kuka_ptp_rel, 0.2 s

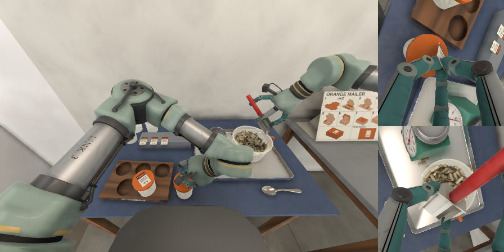R joints 125 59 -120 97 -83 74 -126, 538 -301 1049, 27 38 -89, 73 -68 -7, 88, tips 0 -11 147, 67 40 145, -53 42 145. L joints 101 -8 -103 116 -137 136 131, 350 12 928, 28 50 -82, 40 71 57, 0, tips 0 10 145, 5 -2 145, -6 -2 145. Torso joints 324. Base. Head 0 40. Camera 110 -3 1368, 76 0 -65, 0 -100 0

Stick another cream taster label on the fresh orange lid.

R: PTP_REL {A1 0.02, A2 -0.01, A3 0.00, A4 0.04, A5 -0.02, A6 0.00, A7 0.06}
R: GRIP(73.7)
L: PTP_REL {A1 -3.43, A2 4.01, A3 2.43, A4 1.70, A5 -0.82, A6 -3.22, A7 0.68}
L: SET_index({index_x 1.1, index_y -0.5, index_z 0.6})
